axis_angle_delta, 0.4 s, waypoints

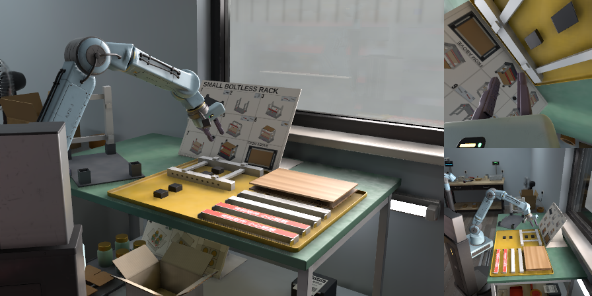R 365 -510 120, 12 -45 -89, -25 85 -46, 32. Base. Camera -1157 -288 492, 95 -16 -26, -17 -99 0

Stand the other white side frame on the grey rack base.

position: -3.3 3.4 -2.5; rotation: 0.03 0.92 0.40 25.2
